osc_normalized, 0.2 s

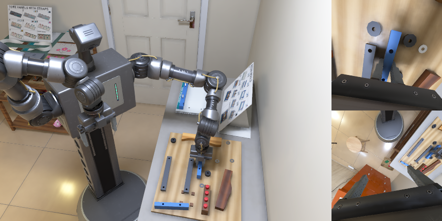R 364 -131 495, 0 0 -100, 0 100 0, 110. L 472 324 45, 0 0 -100, 76 65 0, 19. Base. Camera 1091 -397 1282, -58 46 -67, 63 77 -1

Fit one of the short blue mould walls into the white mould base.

[0.000, 0.000, 0.000, 0.000, 0.000, 0.000, -1.00, 0.001, 0.000, 0.210, 0.000, 0.000, 0.000, 0.84, 0.000, 0.000, 0.000]
